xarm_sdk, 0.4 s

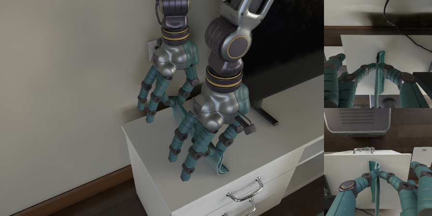R 524 169 131, -1 -1 -100, 1 100 -1, 2, tips 0 -17 232, 37 124 232, 0 14 234, -37 124 232. L 779 159 131, -1 0 -100, 0 -100 0, 3, tips 0 15 232, 37 -124 232, 0 -16 234, -37 -124 232. Camera 113 525 749, 69 -32 -65, -45 -89 -4
right.set_servo_cartesian([524.4, 168.5, 130.5, -179.3, -0.4, 179.6])
right.set_gripper_position(10)
right.move_thumb(0.0, -16.9, 231.7)
right.move_index(36.8, 124.5, 232.1)
right.move_middle(0.0, 13.9, 234.1)
right.move_ring(-36.8, 123.9, 232.0)
left.set_servo_cartesian([778.5, 158.9, 130.9, 179.8, 0.3, 0.0])
left.set_gripper_position(11)
left.move_thumb(0.0, 14.9, 231.6)
left.move_index(36.8, -124.1, 232.2)
left.move_middle(0.0, -15.9, 234.4)
left.move_ring(-36.8, -124.0, 232.2)

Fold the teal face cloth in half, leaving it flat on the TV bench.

right.set_servo_cartesian([524.0, 224.8, 80.0, -179.8, 0.1, 179.7])
right.set_gripper_position(1)
right.move_thumb(0.0, -5.9, 227.2)
right.move_index(36.9, 124.8, 232.0)
right.move_middle(0.0, -1.9, 227.6)
right.move_ring(-36.9, 124.7, 231.6)
left.set_servo_cartesian([778.3, 215.9, 80.0, 179.9, 0.1, 0.1])
left.set_gripper_position(0)
left.move_thumb(0.0, 4.0, 227.2)
left.move_index(36.9, -124.3, 232.2)
left.move_middle(0.0, 0.6, 227.3)
left.move_ring(-36.9, -124.7, 232.2)
